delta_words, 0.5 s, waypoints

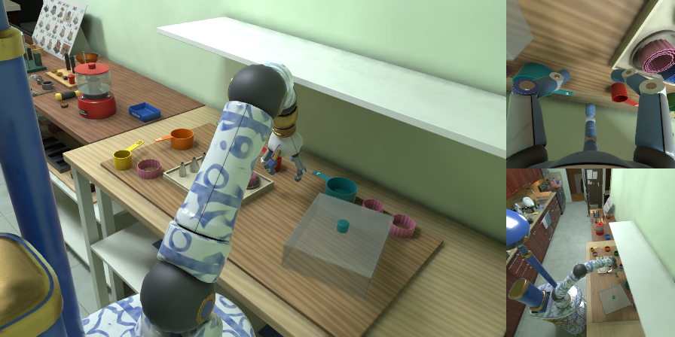R 137 621 1022, 18 94 29, -59 -14 80, 70, tips 0 -43 146, 37 21 146, -38 21 146. Base. Camera 1585, 3 52 85, 100 -6 0

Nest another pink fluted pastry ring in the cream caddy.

R right 198 down 8 near 63 tipaway 8 cw 7 tipright 7 open 1t500500500i500500500m500500500 B500500500
